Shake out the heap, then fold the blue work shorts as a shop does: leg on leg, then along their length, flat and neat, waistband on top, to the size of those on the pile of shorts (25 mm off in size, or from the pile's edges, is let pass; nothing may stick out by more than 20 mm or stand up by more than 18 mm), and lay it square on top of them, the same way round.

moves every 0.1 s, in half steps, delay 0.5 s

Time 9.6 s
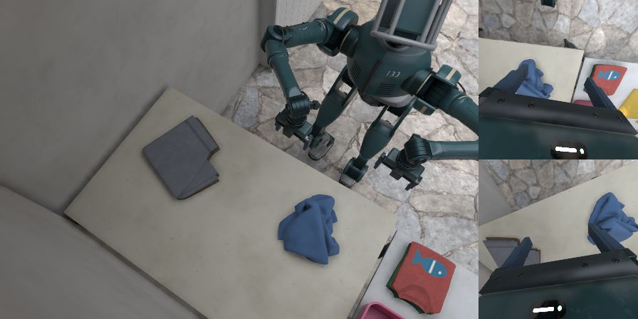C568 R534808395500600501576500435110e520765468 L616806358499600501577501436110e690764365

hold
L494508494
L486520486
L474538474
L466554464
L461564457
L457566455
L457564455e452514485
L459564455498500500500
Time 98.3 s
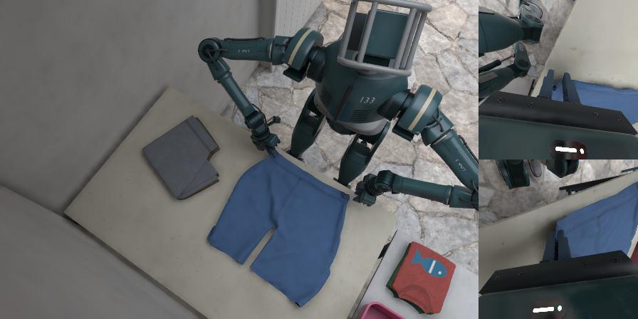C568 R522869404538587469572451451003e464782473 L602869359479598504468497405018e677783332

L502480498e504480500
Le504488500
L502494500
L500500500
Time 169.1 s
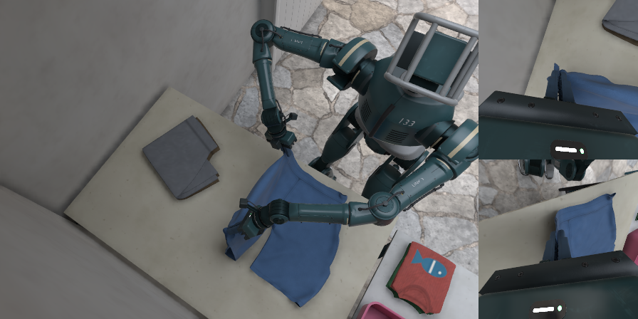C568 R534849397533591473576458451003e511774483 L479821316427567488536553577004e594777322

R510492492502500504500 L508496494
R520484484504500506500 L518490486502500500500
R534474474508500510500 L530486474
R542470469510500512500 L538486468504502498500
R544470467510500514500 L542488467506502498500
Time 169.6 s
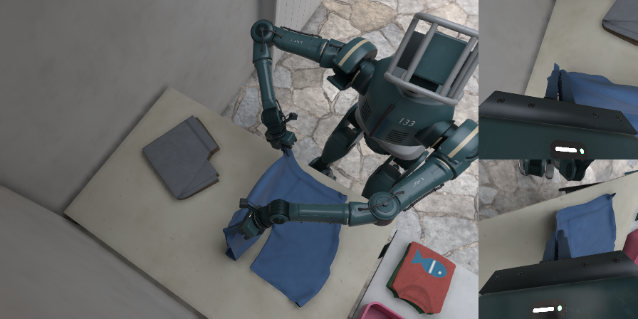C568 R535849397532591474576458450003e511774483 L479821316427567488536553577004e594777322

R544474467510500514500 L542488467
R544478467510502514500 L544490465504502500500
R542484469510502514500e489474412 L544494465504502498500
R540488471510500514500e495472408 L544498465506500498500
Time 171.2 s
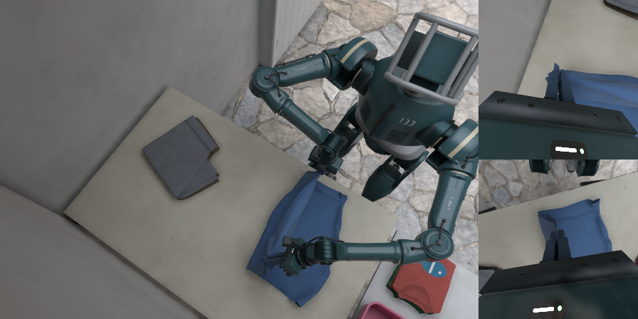C568 R565841374498600497583500445003e511764421 L514820289429571500539539584004e628777294

R526520480506500508500 L542530469506500496500
R526522480506500508500e539508452 L542536469506500496500
R524524482504500508500 L540540473504500496500
R524526484504500508500 L540544473504500496500
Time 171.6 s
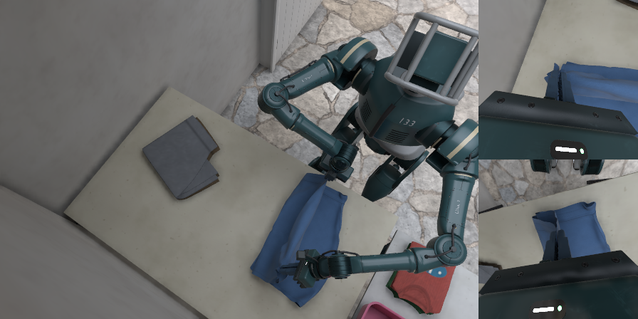C568 R572845369490599502583510445003e518766407 L525824282431572504540534585004e637780291

R524526484504500506500 L538546474506500496500
R520526484504500506500 L536550474
R518526486506500508500 L534552476504498496500
R518528486506500508500 L530550476504498496500
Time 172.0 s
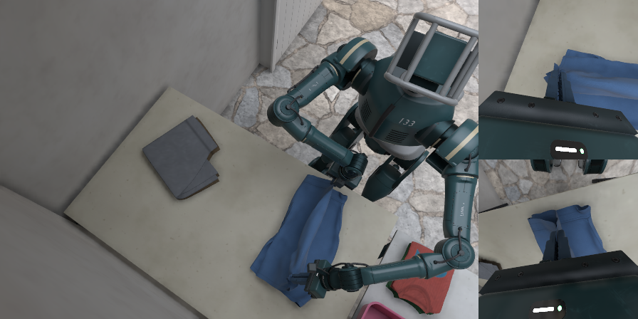C568 R578850365483598506582518445003e526768397 L534833275433574507541529586004e643784290

R518526488504500506500 L528550480506500498500
R514526490502500506500 L526552482504500498500
R512526490502500506500 L524556482504500496500
R512526490504500504500 L520558484504500496500
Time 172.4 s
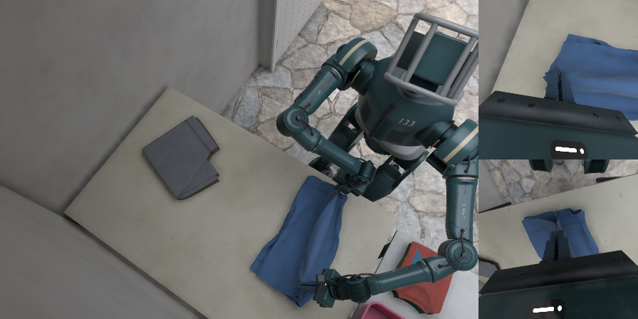C568 R581855362479597510581523446003e533772391 L541842271434575509541526587004e647789290

R512526492504498504500 L518558486504500498500
R508522494502498504500 L514548490502500498500
R506516496502500504500e510520496 L510534494502500498500
R502508498e504520500 L506518496
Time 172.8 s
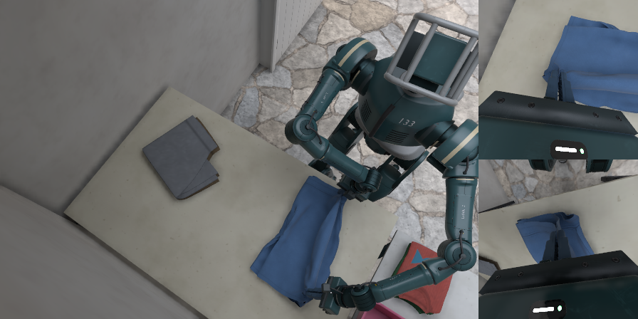C568 R585862360474596513579529447003e540776386 L547855266436576512542521588004e648794291

hold
hold
hold
hold
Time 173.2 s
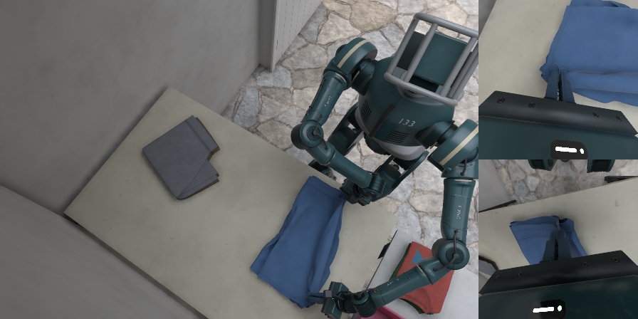C568 R587866359471595514579532448003e544780384 L550863264437576513542519589004e647799293

L500500500
R500504500 L500506500
R500512500e500516502 L500514500
R502516500e500528504 L500520498
R502514500e498528506 L502520498
R502510498500500500510e500520504 L502516498500500500510
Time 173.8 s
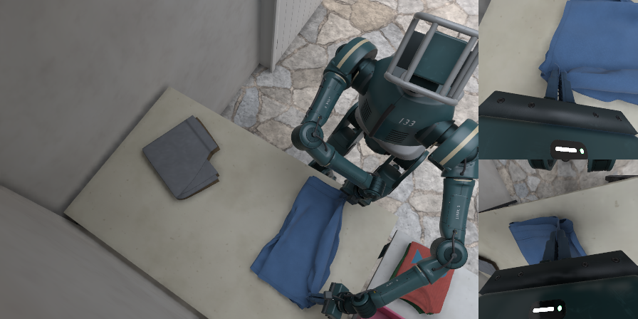C568 R587866359471595515579532448003e544781384 L550864264437576513542519589004e646799294

R506508494498500500507 L504510496500500500507
R512504492498500500507 L504506496500500500509
R514502492500500500500e512514496 L504502498
R514502490500500500503e510516498 L506500496500500500512
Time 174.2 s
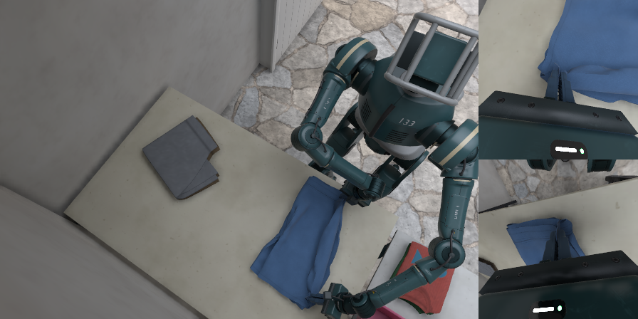C568 R587869359471595515579532448003e544786385 L550867264437576513542519589004e645801294

R514502490 L506500496
R516500490 L506500496500500500506
R518500492e514514496 L506498496
R516500490e512518498 L508496496
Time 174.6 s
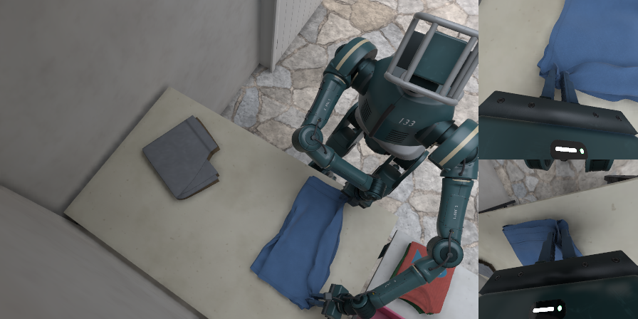C568 R589870357471595514579532447014e545788384 L551869263437576513542519589019e645802295

R514500490 L510494496
R514498490 L510494496
R516498490 L510494496
R516498490 L512492496500500500503
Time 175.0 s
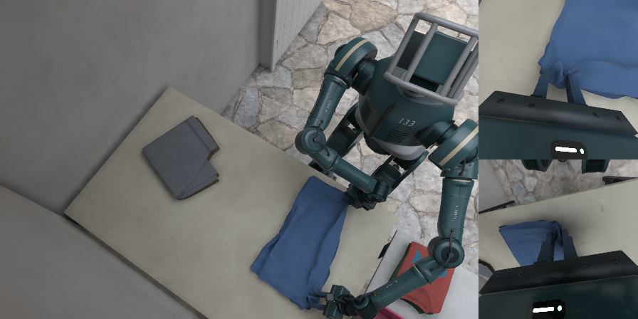C568 R593870355471595514579532447016e548790383 L552868262437576513542519589031e646802295

R516498492e514512498 L514490496
R510498494e510514500 L512492496
R506500496
hold
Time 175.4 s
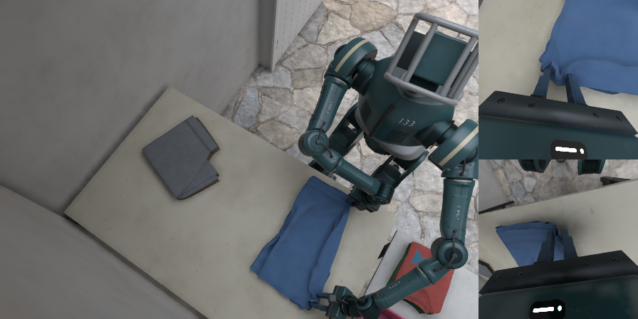C568 R596870353471595514579532447016e551792382 L554867262437576513542519589031e648801294

hold
hold
hold
hold
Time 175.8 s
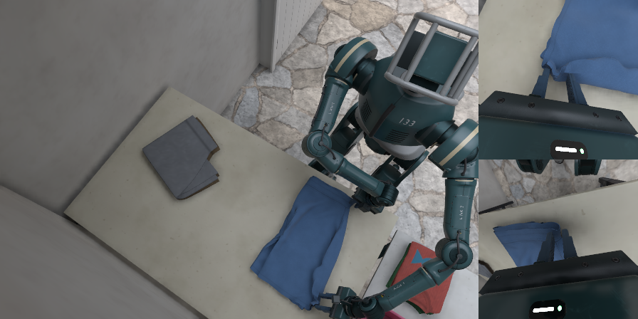C568 R598869352471595514579532447016e553794382 L556866261437576513542519589034e651800293

hold
R496490500498500498500 L500490504500498496500
R494478498496500494500 L502478506498498492500
R490464494494500490500 L506462510496498488500
R488456492492500488500 L508456514496498484500
R486452494492500488500 L508450514498496484500e508450486
R486454494492500488500 L506452514498496484500
R488462494492500490500 L506460512496498486500
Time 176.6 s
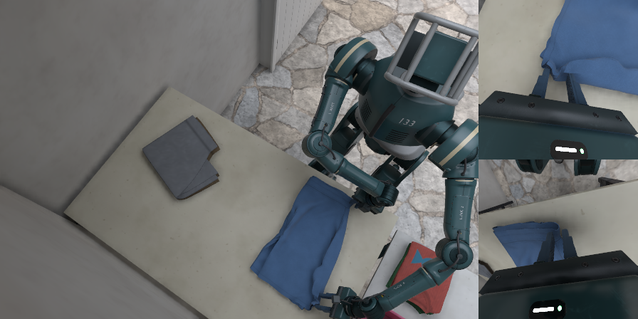C568 R597868352472595513579530447016e551793382 L556865262438577513542518589034e651798292

R492472496494500494500 L506472510498498490500
R496486498 L504486506500498494500
R498496498500500498500
R500500500
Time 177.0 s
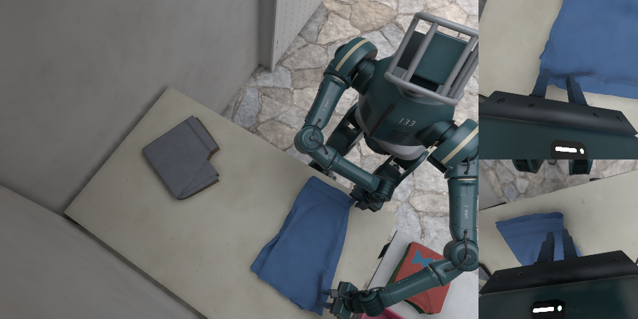C568 R595859350480598508581521446016e543788386 L558855264446584510541516590034e653789290

hold
R500500500500500500503 L500498500
R488498496 L504494502500500498500
R474494492500500498505 L508488504500500496503
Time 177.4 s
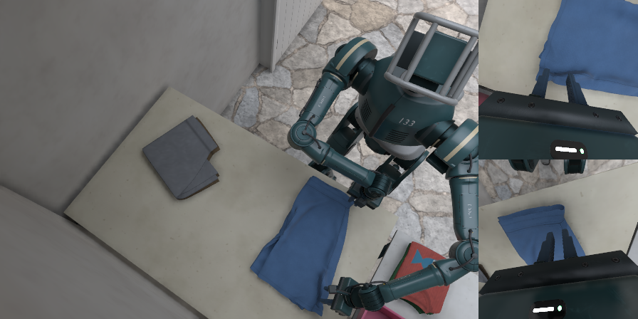C568 R593854350484599504582516445016e540786387 L559850266452587508541515590034e653786289

R456488489498500496500 L514482510500500492500
R444486485498500494503 L516478512500500490500
R440486483498500494500 L518478514500500490500
R440488481500502494504 L518478514500500490504
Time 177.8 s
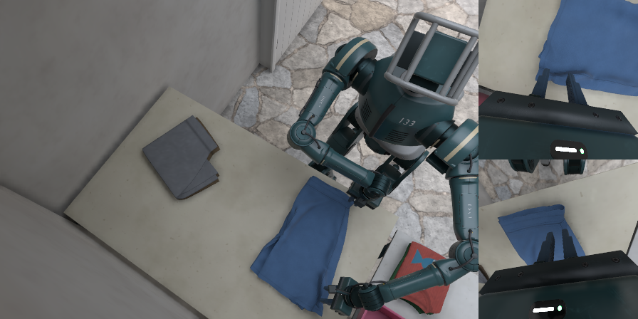C568 R593854350485599505582515445019e539786387 L559850266452587508541514590034e653786289

R438490481500502494500 L520482514500500488500
R438492481498500494503 L520484514500500488500
R440494481498500496500 L520488516500500490500
R440494479500500496504 L520488516500500490504
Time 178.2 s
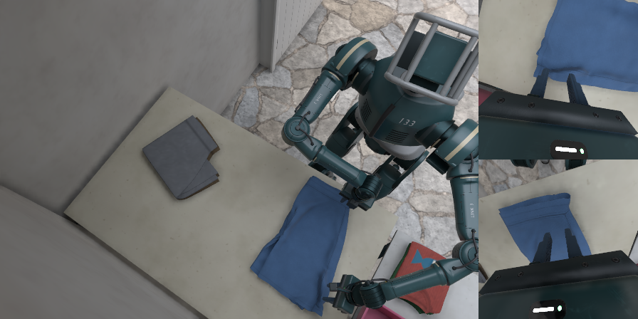C568 R584852347488599504583512445027e532784392 L562846268457590508542512590037e655782289

R440496479500500496500 L520494516500500488500
R440500479498500496500 L520498516498498488500
R440502479498500496500 L520500518498498490500
R440504477498500498505 L520500516496500490500
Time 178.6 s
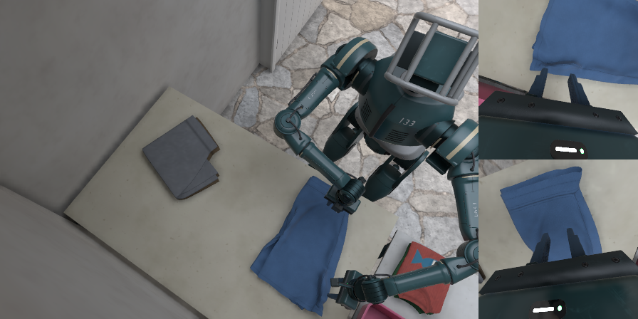C568 R571850343493600503583508445034e526782398 L566843271464593508543509590041e657779288

R442506477498500498500 L520502516496500490500
R440506477498500498503 L520502518496500488504
R438508477498500498500 L522502518496500488500
R438510475498500498503 L520502518496500488500
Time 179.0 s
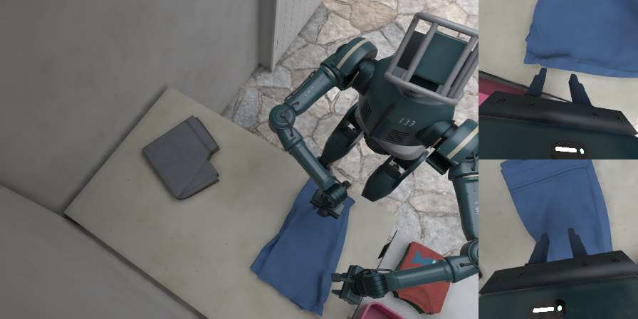C568 R558849339496600503583505444038e523782401 L570841275471596507543506590045e658778288

R440514475498500498500 L522504518496498490500
R444514475 L520504518496498490500
R454512479498500500500 L518504514498500490500
R466510484 L512502510498500492500
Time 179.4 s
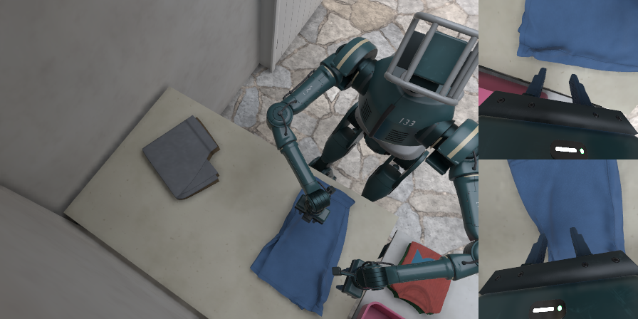C568 R546850334498600502583503444046e522783403 L574842279479598504543505590049e659776288

R482506492498500500500 L506500506
hold
hold
L500500500
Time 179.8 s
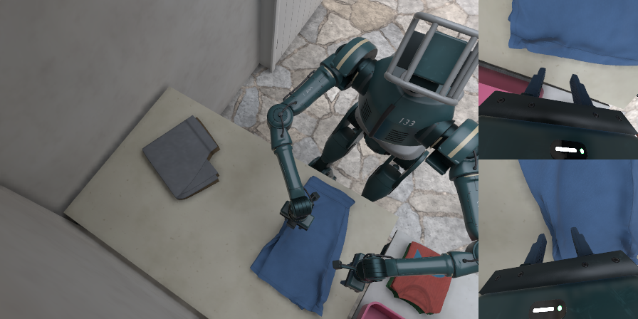C568 R533853328500600501583501444049e523785401 L579843283487599501543504590049e660776288

R498502500
R498506498
R500514496500500500494
R500524492
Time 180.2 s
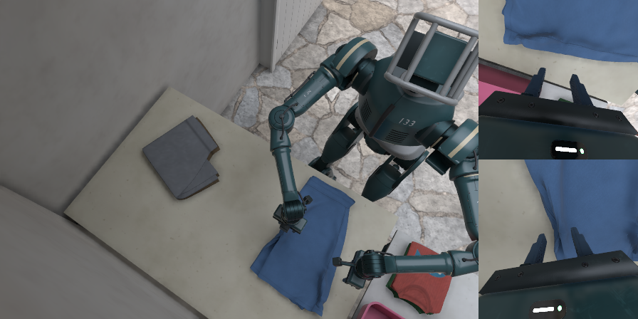C568 R531854327500600500583500445049e524785401 L580843284489599501543504590049e660775288

R500532490500500500491
R500534488
R500534490
R500528492
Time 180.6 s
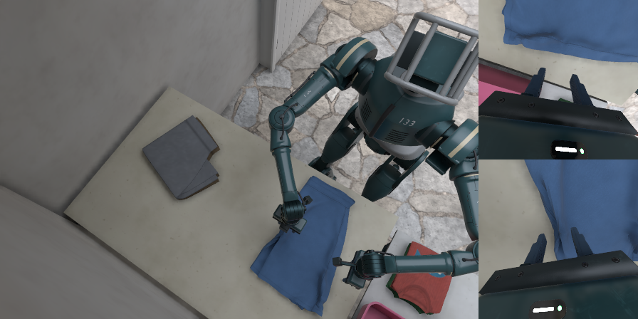C568 R530856327500600500583500444043e524786400 L580843284489599501543504590049e660775288

R500518494
R500510496
R500504498500500500497
hold
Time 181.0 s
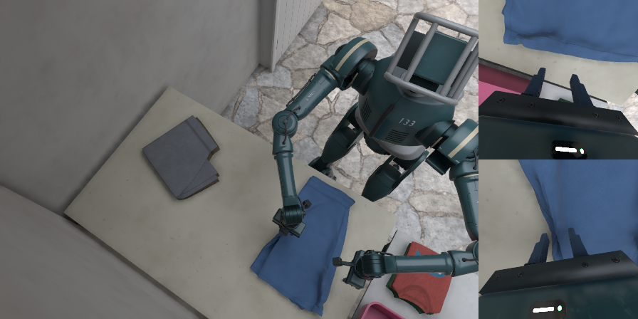C568 R530862325500600500583500444038e528790398 L580843284489599501543504590049e660775288

hold
hold
hold
R500502500
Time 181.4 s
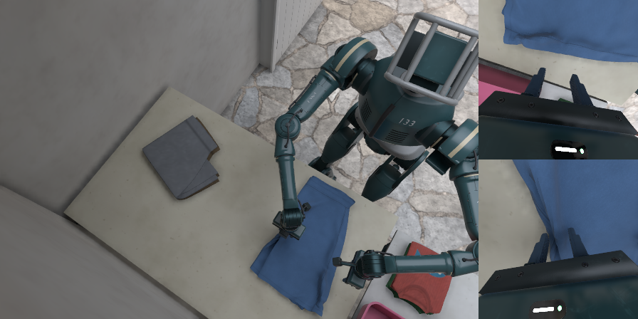C568 R530865324500600500583500445035e530791397 L580843284489599501543504590049e660775288

R500506500
R500512500
R500512500
R500512500
R500512500
R500512502
R500512500
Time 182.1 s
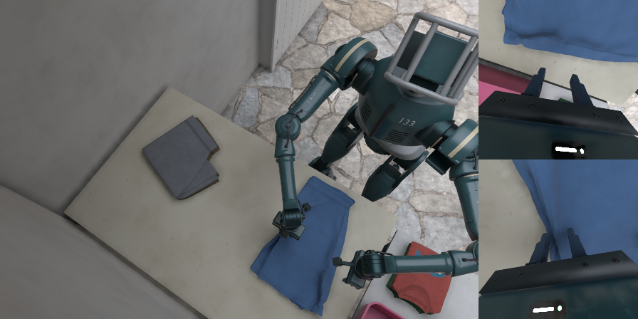C568 R530866324500600500583500444035e530792396 L580843284489599501543504590049e660775288

R500512500
R500512500
R500508500
hold
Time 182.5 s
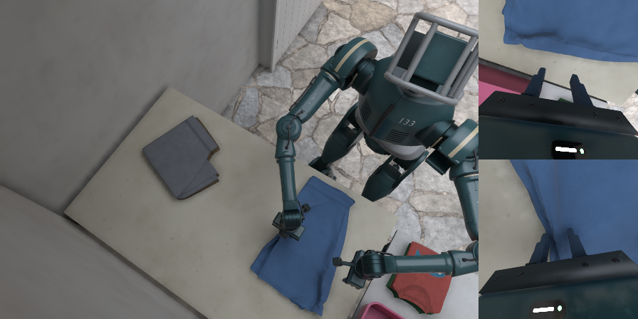C568 R530868324500600500583500444035e531793396 L580843284489599501543504590049e660775288

hold
R500500500500500500490
R500500500500500500490
hold
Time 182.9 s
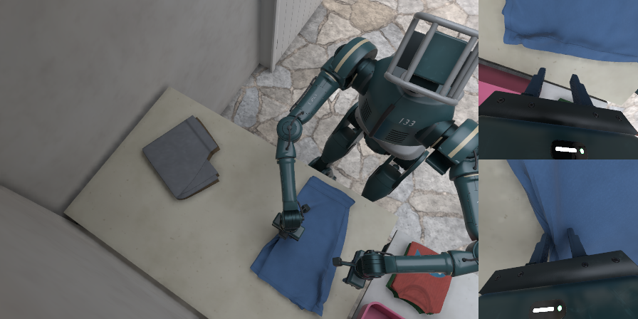C568 R530871324500600500583500445035e531794396 L580843284489599501543504590049e660775288

hold
R500500500500500500492
hold
hold
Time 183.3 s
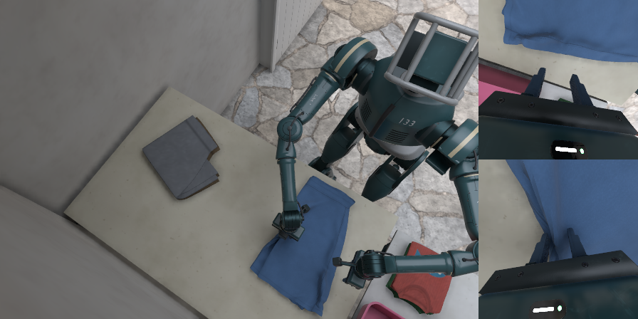C568 R530871324500600500583500445028e532794396 L580843284489599501543504590049e660775288

hold
R500500500500500500491
hold
R500500500502500500495
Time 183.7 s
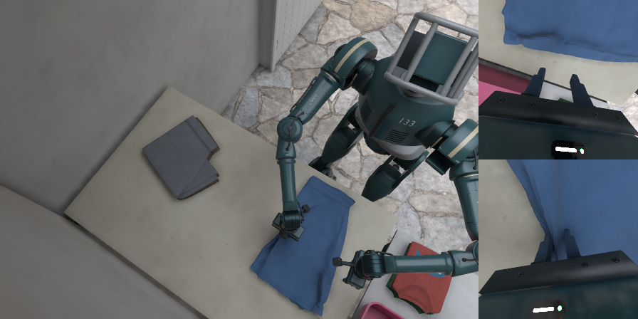C568 R530871324500600500583500445018e532794396 L580843284489599501543504590049e660775288

R500500500502500500495
R500500500500500500500
hold
hold
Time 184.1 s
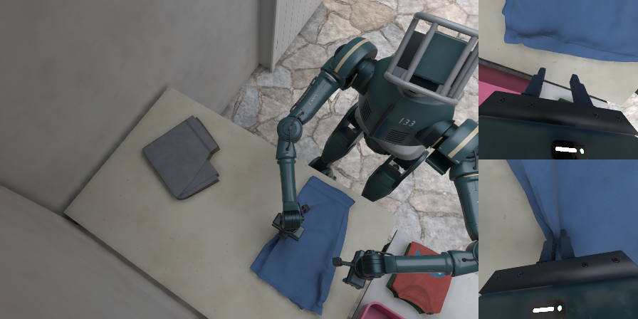C568 R530871324500600500583500445011e532794396 L580843284489599501543504590049e660775288

R500500500500500500490
hold
hold
hold
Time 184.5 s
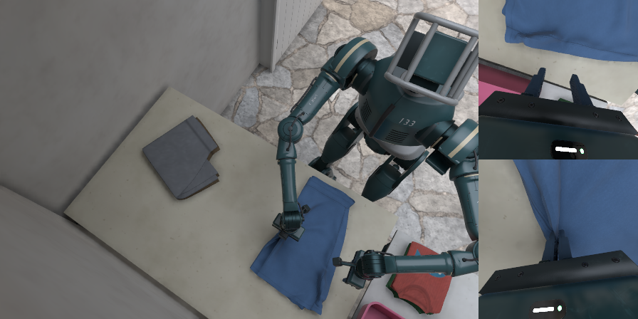C568 R530871324500600500583500445005e532794396 L580843284489599501543504590049e660775288

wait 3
R498496502
R494490504
R490486506
R486488508
R484490510
R482494512
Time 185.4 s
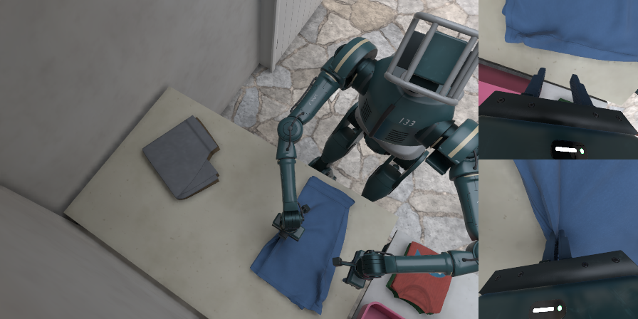C568 R530871324500600500583500445004e532794396 L580843284489599501543504590049e660775288

R480498514
R480500514
R480500514
R482502512
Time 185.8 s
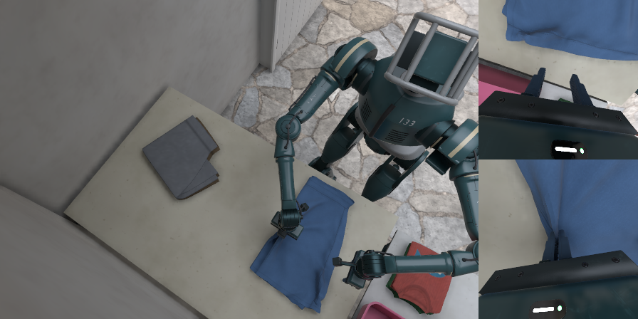C568 R528869325500600500583500445004e529793398 L580843284489599501543504590049e660775288

R480506512
R484510510
R486512510
R488510506
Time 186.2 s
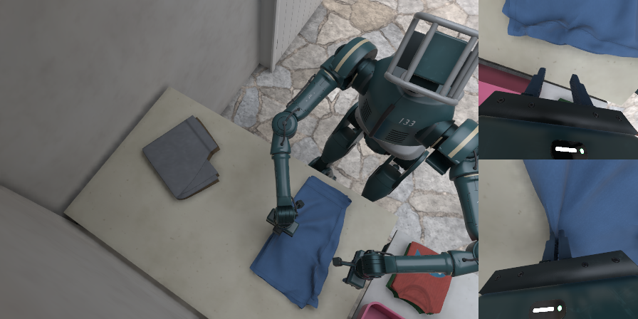C568 R524868328500600500583500445004e526792400 L580843284489599501543504590049e660775288

R492506504
hold
hold
hold
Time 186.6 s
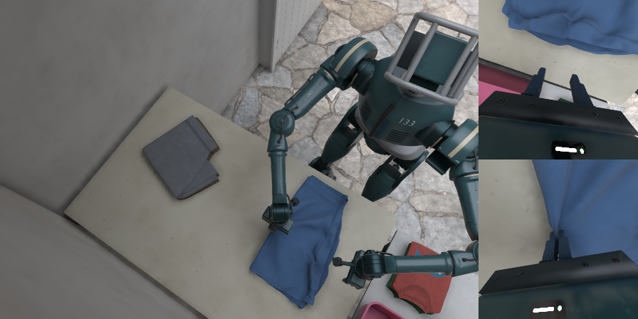C568 R521869330500600500583500445004e525793402 L580843284489599501543504590049e660775288

hold
R500502500500500500519
R498500502500500500526
R496472502
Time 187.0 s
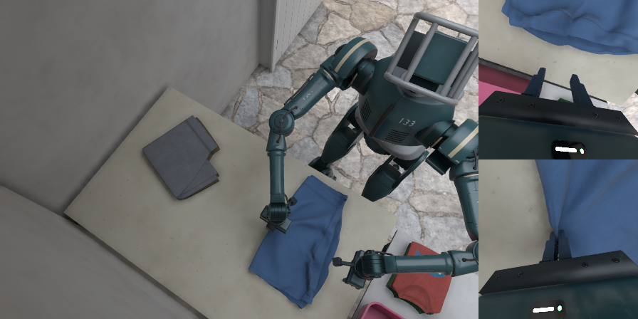C568 R519870331500600500583500445004e525793402 L580843284489599501543504590049e660775288

R496444502500502500515
R496444502500516498500
R498466504500528494500
R498478502500536494500
R498482502500536494504
R498482502500538494500
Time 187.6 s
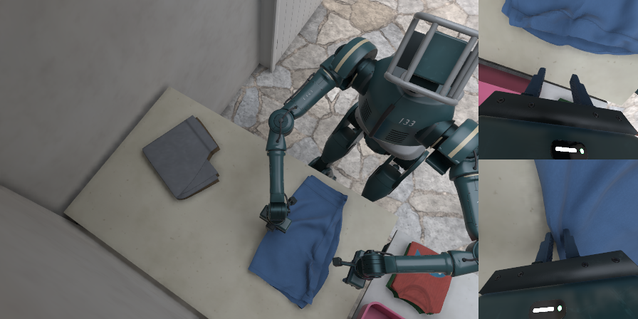C568 R519867331500600500583500444030e523790404 L580843284489599501543504590049e660775288

R496484502498538494500
R498484502498536494500
R498486502500536492503
R498486502500536492500
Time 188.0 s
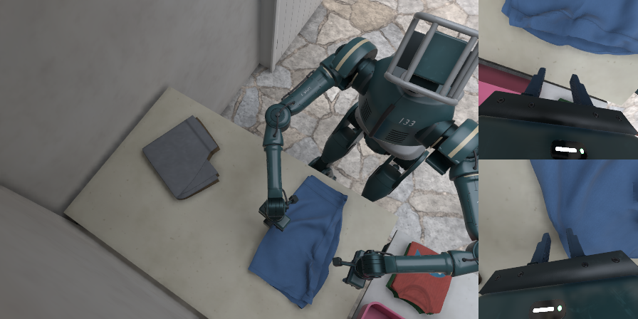C568 R518859332503600500570498429035e521788405 L580843284489599501543504590049e660775288

R496488500500536494500
R498488500500538494500
R498490500500538494504
R498490502500536494500
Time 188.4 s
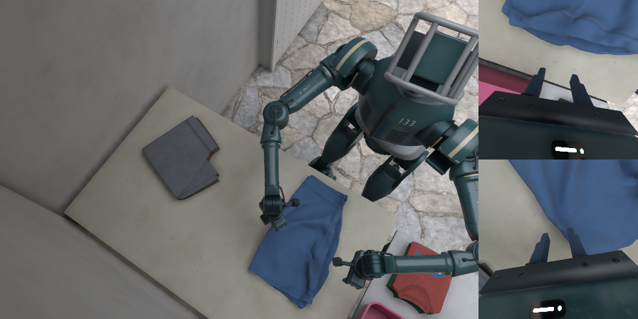C568 R518856332507600498548494413039e519787407 L580843284489599501543504590049e660775288

R498492502500536494500
R498492500500536494500
R498494498498538494503
R498494500498538494500
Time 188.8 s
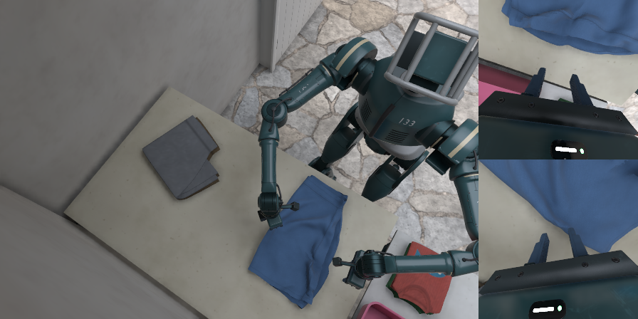C568 R517853332511599495523493403042e518786409 L580843284489599501543504590049e660775288

R496494502500536494500
R498496500500536494500
R498498498500538494504
R498498498500538492500
